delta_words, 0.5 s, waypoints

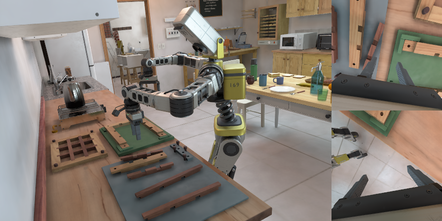R -144 394 1581, 0 100 0, -96 0 29, 110. L -181 445 1018, 0 100 0, -41 0 91, 55. Base. Camera 544, -3 32 95, 100 10 0

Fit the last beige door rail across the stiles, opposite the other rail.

R right 0 L right 22 down 7 near 118 cw 1 B500500500
